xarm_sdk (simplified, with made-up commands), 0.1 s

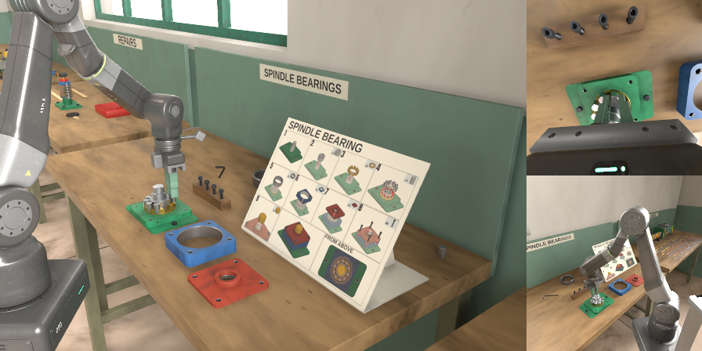R 343 329 61, 0 0 -100, 48 -88 1, 14. Base. Camera 587 -873 576, 0 93 -37, 100 -1 -2
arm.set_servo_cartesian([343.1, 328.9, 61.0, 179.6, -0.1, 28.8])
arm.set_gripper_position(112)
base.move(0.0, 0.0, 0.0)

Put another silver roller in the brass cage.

arm.set_servo_cartesian([343.1, 329.2, 61.2, 179.7, -0.2, 28.8])
arm.set_gripper_position(228)
